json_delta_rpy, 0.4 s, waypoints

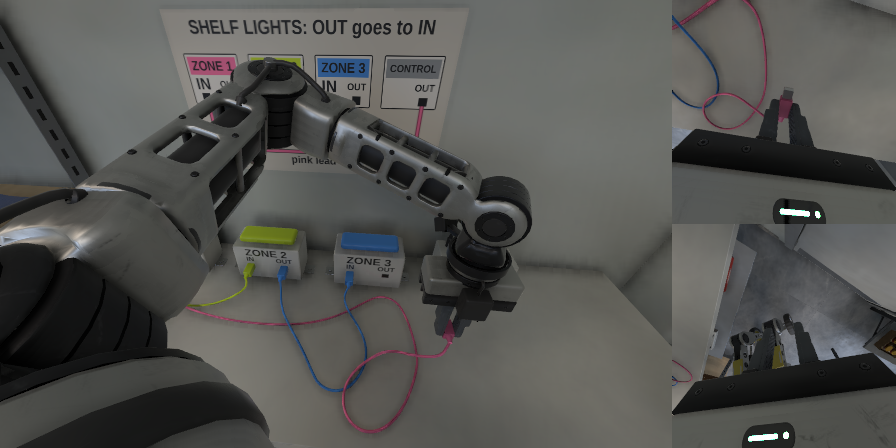R 340 -291 144, 0 0 -100, -19 -98 0, 28. L 398 107 81, 0 0 -100, 60 -80 0, 15. Base. Head 44 36. Camera 103 61 451, 58 56 -59, 69 -72 0

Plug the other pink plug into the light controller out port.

{"right": {"position": {"x": 0.1, "y": 0.0, "z": -0.1}}, "left": {"position": {"x": 114.1, "y": -46.8, "z": -18.3}, "rotation": {"roll": -0.3, "pitch": -0.3, "yaw": 0.5}, "grip": 0.07}, "head": {"pan": -0.1, "tilt": 0.0}}
